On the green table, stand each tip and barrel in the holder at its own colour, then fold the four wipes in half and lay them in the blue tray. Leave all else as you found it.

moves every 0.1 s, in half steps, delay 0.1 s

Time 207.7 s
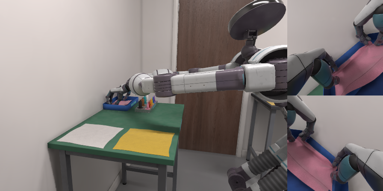C512 R457592656467594509406466506019t522538653i530578655m506578654e614540650 L445592606466594509585534460021t521463653i530422654m506421654e532536485

R506482498 L506480498499500498500
R507478496497500497500 L510478497499500496500
R510474497e504480507 L512476499498500494500
R510472497499500496500 L512474499
R512470497498500492500 L512468497498500492500
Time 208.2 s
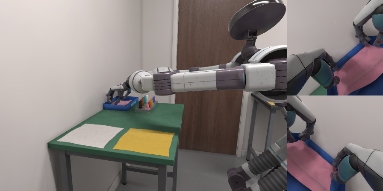C512 R458588655468595508406468506019t522538653i530578655m506578654e615538651 L447588606469595508586532460021t521463653i530422654m506421654e531533484

R515468494497500488500 L514466496497500488500e498484499
R515464496497500488500 L515466496497500488500
R517466495497500488500 L517468495497500488500
R517464495497500488500 L515464496497500488500
R517464495497500488500 L515464496497500488500
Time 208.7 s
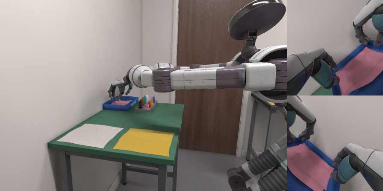C512 R463579654477597506403476507019t522538653i530578655m506578654e615532652 L452579605477597506589523460021t521463653i530422654m506422654e530528483

R515468496497500488500 L515468496497500490500
R512472497497500490500 L514474496497500490500
R508482498498500492500 L510480497498500492500
R506488498 L506486500
R504494499 L502494499499500498500
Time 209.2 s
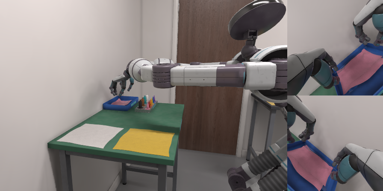C512 R467571653485599503401485508019t522538653i530578655m506578654e615528652 L456571604486599503590514459021t521463653i530422654m506422654e530523482

hold
L500500500
hold
hold
R500494500499498496500t500497500i500503500m500503500 L502494499499500496500t500504500i500495500m500496500
R501486498498498492500t500493500i500507500m500507500 L502488499498500492500t500508500i500492500m500492500
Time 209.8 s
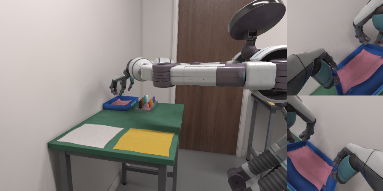C512 R468570653486599503401486508019t522538653i530578655m506578654e615528652 L456571604487599503590513459021t521463653i530422654m506422654e530523483

R501478496497500488500t500490500i500510500m500510500 L501478496497500490500t500511500i500489500m500489500
R501476489498500486500t500489500i500511500m500511500e474476488 L501474487497500488500t500511500i500489500m500489500
R498476476498498486500t500489500i500511500m500511500e469476486 L497476474496500486500t500509500i500491500m500491500
R494482462498500486500e471480483 L493484460496500486500
R489492445497500490500e473488485 L489494445
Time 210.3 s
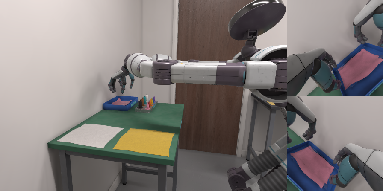C512 R468565650496600501400496507045t521525653i530591655m505591654e610524650 L457565601496600501591504459048t521476653i530408654m506408654e530519483

R488498433e480494489 L488500433
R489502420e483498490 L487502421
R487498414 L486500417501500498500
R488500412 L485500413
R486502412 L484500411
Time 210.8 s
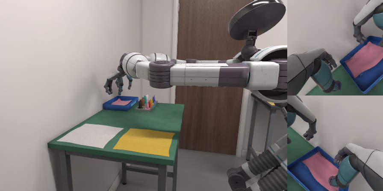C512 R465564629500600500400500507053t521521653i530595655m505595654e604522647 L453565580500600500591501459053t521478653i530405654m506405654e525520465

R486502412e470494481 L484500411
R486500412 L484500411
R486500411 L485500413
R486502411 L485500413
R486502412e463494473 L485502413
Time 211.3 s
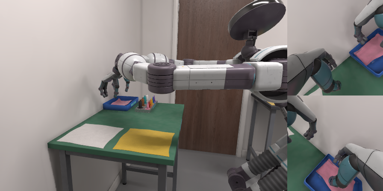C512 R462564608500600500400500507053t521521653i530595655m505595654e597522642 L450565558500600501591501459053t521478653i530405654m506405654e523521442

R486502412 L485502413
R486500412 L485502413
R488502412 L484500411
R486502412e461496463 L484502411
R486502411e460492459 L485500413e515506432
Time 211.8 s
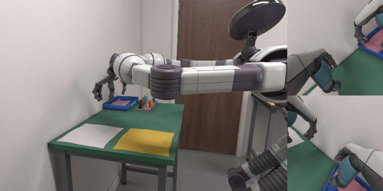C512 R458564584500600500400500507053t521521653i530595655m505595654e587522634 L445565534500600500591500459053t521478653i530405654m506405654e525523422

R486500411e459494457 L486500412e515506434
R488502412499500498500e459498457 L486502411e518508437
R486498412e458496451 L484500411
R486500412e460496451 L484500411
R486502412e462498450 L485502413
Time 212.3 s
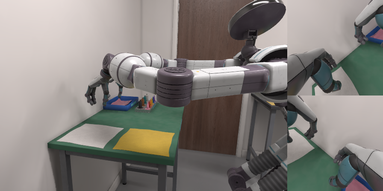C512 R454565560501600500400501507053t521521653i530595655m505595654e576520622 L441565511500600500591500459053t521478653i530405654m506405654e530524404

R486502412e463496450 L485502413
R486500412 L485500413
R486500412 L484500411
R486500411 L485500413
R486502412e467498439 L485502413
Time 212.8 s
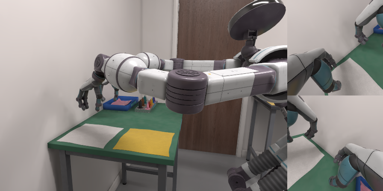C512 R450565533501600500400501508053t521521653i530595655m505595654e566520608 L437565484500600500591500459053t521478653i530405654m506405654e536525389

R489506414e469492440 L487504414
R488510418 L486510419
R491526430 L488526433
R492538448 L490538447
R493548469 L493548467
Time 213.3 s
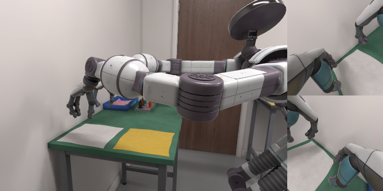C512 R447567513501600500400501507053t521521653i530595655m505595654e558520591 L434568465500600501591500459053t521478653i530405654m506405654e542526378

R496550485 L498550484
R500550492e498520494 L501548496
R501546498 L500544500
R500536500 L500540500
R501534502 L500534500
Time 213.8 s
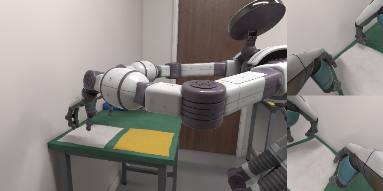C512 R447581509500600500400501507053t521521653i530595655m505595654e557526587 L433582460500600500591500459053t521478653i530405654m506405654e545531376

R500526500 L500524500
R500518500 L500516500
R500508500 L500508500
hold
hold
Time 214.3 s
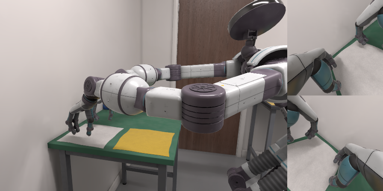C512 R446587509500600500400500507053t521521653i530595655m505595654e557530587 L433587460500600500591500459053t521478653i530405654m506405654e545534376

hold
R500504500 L498504501
R500510500 L498510501
R500518500502500499500 L498518501
R498524501 L498522501e499502502
R498526501 L498526501e499500502
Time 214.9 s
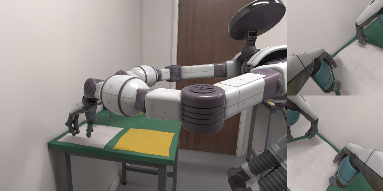C512 R446589509501600500400501507053t521521653i530595655m505595654e557531587 L432590460500600500591500459053t521478653i530405654m506405654e545534376

R499524502 L498526499498500501500e501506502
R498520501 L498522501
R498516501 L498518501
R500512500 L500512500
R500508500 L500508500
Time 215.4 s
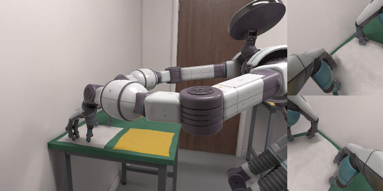C512 R446594509501600500400501507053t521521653i530595655m505595654e557534586 L432595460500600499591500459053t521478653i530405654m506405654e544536377

R500506500 L500504500
R502506499 L500506500
R502508499 L500506500
R500506500 L500506500
hold
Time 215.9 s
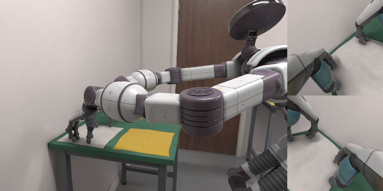C512 R446596509500600501400500507053t521521653i530595655m506595654e557535586 L432597460500600499591500459053t521478653i530405654m506405654e544537377

Rm500500501
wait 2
Rt500505500i500496500m500497500 Lt500496500i500503500m500503500
Ri500495500m500495500 Lt500495500i500504500m500504500
Rt500505500i500495500 Li500504500m500504500
Rt500504500i500495500m500495500 Lt500496500i500504500m500505500
Rt500504500i500495500m500495500 Lt500496500i500504500m500505500
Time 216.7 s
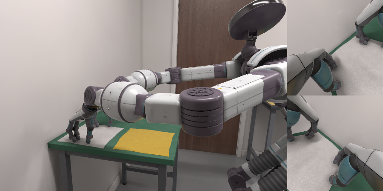C512 R446596509500600501400500507045t522526653i530590655m506592655e557535586 L432597460500600499591500459046t521475653i530409654m506408654e545537377

Rt500504500i500495500m500495500 Li500504500m500505500
Rt500504500i500495500m500494500 Lt500496500i500504500m500505500
Rt500504500i500495500m500494500 Lt500496500i500504500m500505500
Rt500504500i500495500m500494500 Lt500495500i500504500m500505500
Rt500505500i500495500m500499499 Lt500495500i500504500m500505500
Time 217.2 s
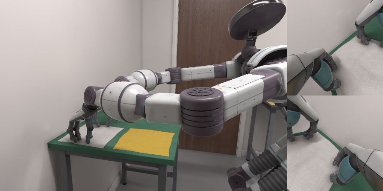C512 R446596509500600501400500507033t522531653i530582655m506588655e557535586 L432597460500600499591500459037t521473653i530416654m506415654e545537377

Rt500505500i500495500 Lt500494500i500504500m500505500
Rt500504500i500495500 Lt500494499i500504500m500505500
Rt500505500i500494500 L498504501t500493499i500504500m500505500
R498504501t500506500i500494500 Lt500493499i500504500m500505500
Rt500507499i500494499 Li500504500m500505500
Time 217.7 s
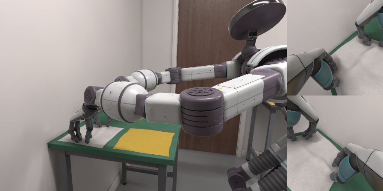C512 R446596509500600501400500507025t522535654i530575655m506587654e557535586 L432597460500600499591500459026t521468653i530421654m506423655e544537377

Rt500503499i500493499 Lt500495500i500504500m500505500
Ri500494500 Lt500496500i500505500m500505500
Lt500496500i500505500m500505500
Ri500495500 Lt500494500i500505500m500506500
Ri500494499 Lt500494500i500505500m500506500
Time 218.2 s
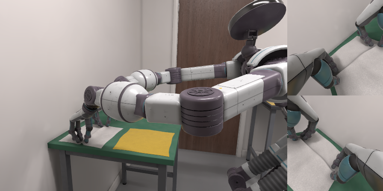C512 R446596509501600500400501507019t522538653i530567655m506587654e557535586 L432597460500600499591500459016t521464653i530427655m506429655e544537377

Rt500504499i500496498m500499500 Lt500493500i500506500m500506500
Rt501513496i499491496m500496499 Lt500499499i500506500m500507499
Rt502521493i499489494m500493498 Li500506500m500504499
Rt502521493i499489495m500493498 Li500506499m500501499
Lt500493499i500503498m500503498
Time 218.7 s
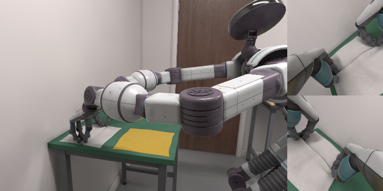C512 R446597509501600500400500507003t522547651i529559652m506583653e557535586 L432597460500600500591500459005t521460653i530435655m506436655e544537377

Ri500490496 Lt501484496i499507496m500505497
Rt503515495i500488496m500498500 Lt502476493i499512494m501508496
Ri500487495 Lt502478492i499513494m501507497
Rt503516495i499487495m500497500
Rt503517494i499486494
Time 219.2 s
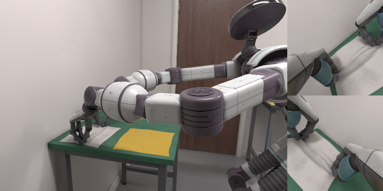C512 R446597509500600500400500507001t521548651i530560654m506579652e557535586 L432597460500600499591500459000t522455652i529437654m506440653e545537377

Rm500497500 Lt502479493
Rt503518494i498485494 Li500514495
Li500514494
Rm500498500 Lt502479492i500515494m500506497
Rt506519493 Lt502478492i500515494
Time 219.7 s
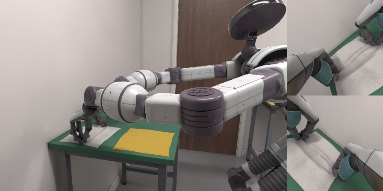C512 R446597509501600500400500507000t518548651i526560654m506576652e557535586 L432597460500600500591500459000t522455653i529437654m506440653e545537377

Rt506520493m500498499
hold
Li498515494
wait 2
Lt502477492m501505498
hold
Li497515493
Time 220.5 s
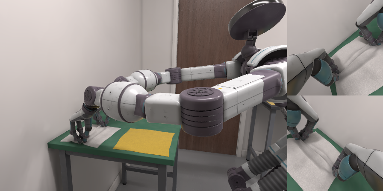C512 R446597509501600500400500507000t518549652i526560654m506574652e557535586 L432597460500600500591500459000t522455653i531438655m506442653e545537377

hold
Li498516493m500506497
hold
hold
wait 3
R500496500 L499498498
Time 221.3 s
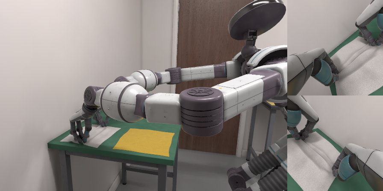C512 R446597509501600500400500507000t518549652i526560654m506574651e557535586 L432597460500600500591500459000t521455653i528437655m506442653e544537377

R500492500 L499494498
R500484500e499484502 L500486500
R500480500 L500478500
R501476502t504498502i504500500m500504503 L500474500
R501476502t504501502m500501503 L500476500
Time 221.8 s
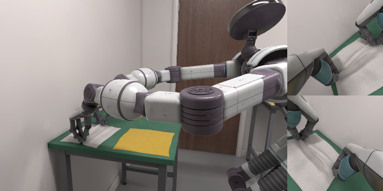C512 R446593509501600500400500507000t518549652i526560654m506574652e557533586 L432594460500600499591500459000t521455653i528437655m506442653e545536377

R498474501t503502501m500499502 L501476502
R499476498499500502500t502505500m500496501 L500476500
R499476498t502506500m500495500 L500478500
R500478500m500495500 L500478500
Rt501502500i500501500m500494500 L500486500
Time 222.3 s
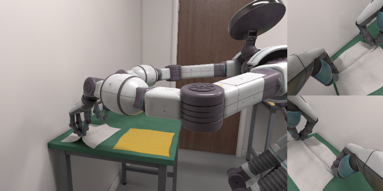C512 R446586509499600500400499507000t520550654i530564655m506572655e557531587 L432587460500600500591500459000t521455653i528437655m506442653e544533376

R502498499m500495500
Rt501501499m500498500
Rt502503499i499497499m500501500
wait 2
Rm500500499
hold
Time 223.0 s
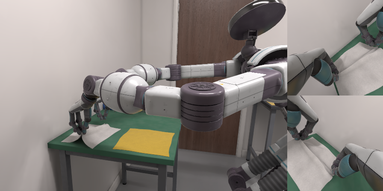C512 R446586509499600500400499507000t520552653i530566655m506568654e557530588 L432586460500600499591500459000t521455653i528437655m506442653e544533376

Rt501503499
Rt502504499i500496498
hold
Rt501503499i500497499
Ri500497499
hold
hold
Ri500497499
hold
Rt501502499
hold
hold
Ri500498499
hold
Ri500498499
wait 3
Rt501494500i500505501m500506501
Rt501479502i501517502m500519502
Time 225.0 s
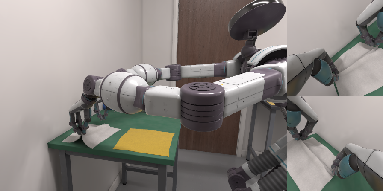C512 R446586509499600500400499507000t520552653i531566655m506568654e557530588 L432586460500600499591500459000t521455653i528437655m506442653e544533376

Rt501470501i500526501m500524501
Rt500471500i499526499m500517499
Rt500483499i499518498m500513499
Ri499508499
Rt501499500
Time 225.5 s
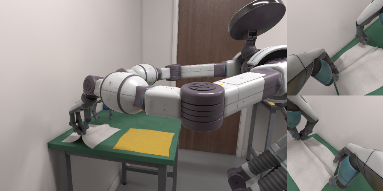C512 R446586509499600500400499507056t521519653i530597655m505594654e557530588 L432586460500600499591500459000t521455653i528437655m506442653e544533376

hold
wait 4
R499504498
R497510497
R496514495
R496516495
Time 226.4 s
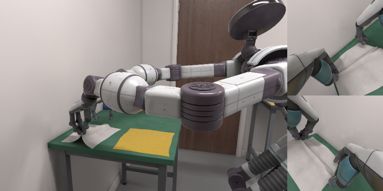C512 R446586508499600500400499507058t521519653i530598655m505597654e557530587 L432586460500600499591500459000t521455653i528437655m506442653e544533376

R495518497
R495518497
R497518497
R499520496500500500500
R499520498
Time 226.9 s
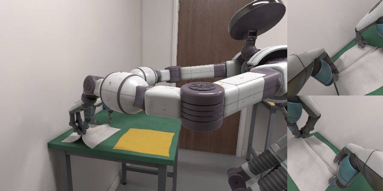C512 R445591508500600500400500507058t521519653i530598655m505597654e557533585 L432586460500600499591500459000t521455653i528437655m506442653e544533376

R500518500
R500514500
R500510500
R500506500
R500506500
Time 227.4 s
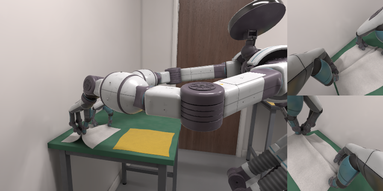C512 R445595507500600500400500507058t521519653i530598655m505597654e557536584 L432586460500600499591500459000t521455653i528437655m506442653e544533376

R500506500
R500506500
hold
R500504500
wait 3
R501502498499500498500m501501501
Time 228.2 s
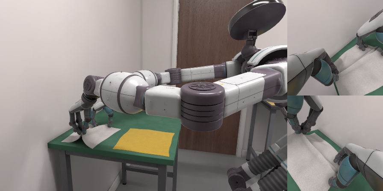C512 R445596507499600500400499507058t521519653i530597655m505597654e557536584 L432586460500600499591500459000t521455653i528437655m506442653e544533376

R503500495
R502496491
R502496491499500498500i500499499e496488495
R501496496e497488497
Rm499499499e500498500
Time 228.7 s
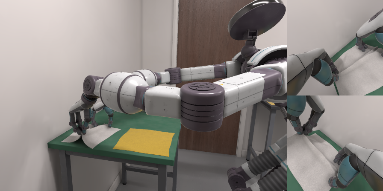C512 R445596506500600500400500507059t522519653i530597655m506598655e556535584 L432586460500600499591500459000t521455653i528437655m506442653e544533376

Ri500501501
Ri500501501
hold
Rt500503500i500497500m500498500
Rt500507500i500494500m500494500
Rt500510500i500491500m500491500
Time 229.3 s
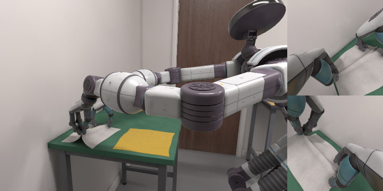C512 R445596506501600500400501507056t522520653i530596655m505596654e556535584 L432586460500600499591500459000t521455653i528437655m506442653e544533376

R500498500t500510500m500490500
Rt500504500i500494500m500495500
R500498500502502499500t500503500i500495500m500496500
Rt500503499i500496499m500499500
R500500500501500502500t499500500i500498500
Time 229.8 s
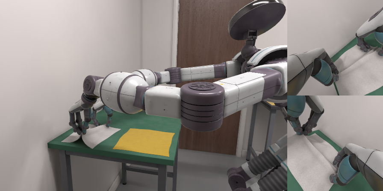C512 R445595506501600500400501508036t522529654i530586655m506586654e556535583 L432586460500600499591500459000t521455653i528437655m506442653e544533376

Rt500501500i500499500
Rt500506499i500495499m500498500
Rt500501500i500499500m500501500
Ri500501500m500499500
hold
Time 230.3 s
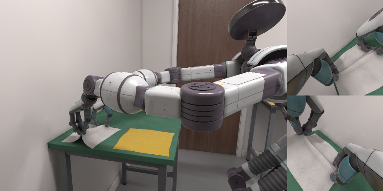C512 R445595506500600500400500508029t522534653i530582654m506585654e556535584 L432586460500600499591500459000t521455653i528437655m506442653e544533376

hold
R500502500
R500504500
R500506500
R500504500
R500504500
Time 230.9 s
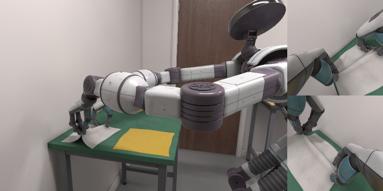C512 R445596506500600500400500508032t521532653i530584654m506584654e556535584 L432586460500600499591500459000t521455653i528437655m506442653e544533376

R500504500
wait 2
R500504500t500502500i500499500m500499500
Rt500505500i500496500m500496500
hold
Rt500505500i500495500m500495500
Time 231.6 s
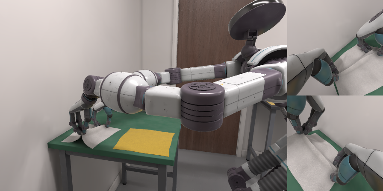C512 R445596506500600500400500508028t521534653i530583655m506582654e557536584 L432586460500600499591500459000t521455653i528437655m506442653e544533376

R502504499499498498500t500504500i500494500m500495500
R502504499t500504500i500498500
Rt500504500m500495500
Rt500504500m500495500
Rt500504500m500495500
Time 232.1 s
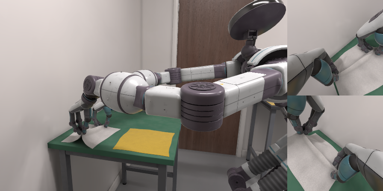C512 R445596506500600500400500507018t522541653i530582655m506575654e557536584 L432586460500600499591500459000t521455653i528437655m506442653e544533376

Rt500504500m500495500
Rt500504500m500495500
Rt500504500m500495500
Rt500504500m500495500
Rt500505500m500495500
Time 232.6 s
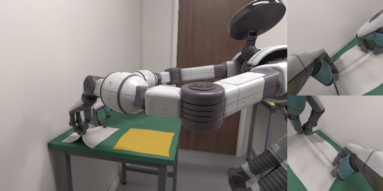C512 R445596506500600500400500507009t522546653i529582655m506568655e557536584 L432586460500600499591500459000t521455653i528437655m506442653e544533376

Rt500505500m500494500
Rt500506499m500499499
Rt500507499
Rt500507498i500495499m501495498
Rt501515495i500490497m501491497
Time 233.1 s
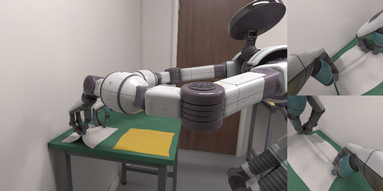C512 R445596506500600500400500507004t522550654i530581655m505568655e557536584 L432586460500600499591500459000t521455653i528437655m506442653e544533376

Rt502522491i500485496m501488496
Rt502524490i500487496m501488495
hold
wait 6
R502502499 L500498500
R500498500
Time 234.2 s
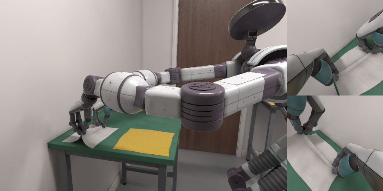C512 R445596506500600500400500507000t522552653i530573653m506567656e557535584 L432586460500600499591500459000t521455653i528437655m506442653e544533376

R500492500 L500496500
R500484500 L499496498
R500480500 L499494498
R500478500 L502492499
R500478500 L502492499
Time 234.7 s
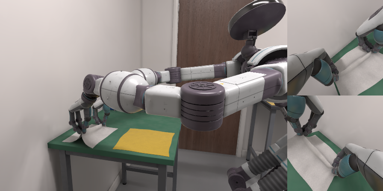C512 R445593506500600500400500507000t522553653i530573653m506566656e556534584 L432585460500600500591500459000t521455653i528437655m506442653e544532376

R498478501 L500492500
R498480501e498482501 L500490500
R498480501500502500500 L500490500
R500478500 L502490499
R500480500 L502490501
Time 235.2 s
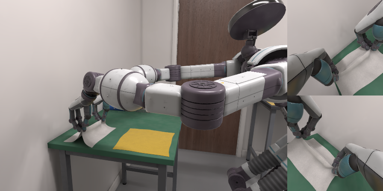C512 R445587506500600500400500508000t522553653i530573653m506566656e556531584 L432583460500600499591500459000t521455653i528437655m506442653e544531376

R500480500 L500490500
R500480500 L500492500
R498480501 L500494500502500499500
R498480501 L500494500
R500484500 L500496500
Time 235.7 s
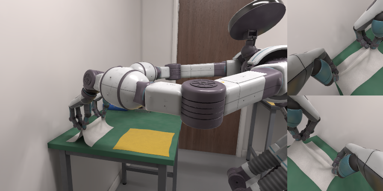C512 R445582506500600500400500508000t522553653i530573653m506566656e556528584 L432580460500600500591500459000t521455653i528437655m506442653e544531376

R500490500 L500496500
R500496500
hold
R500500500
hold
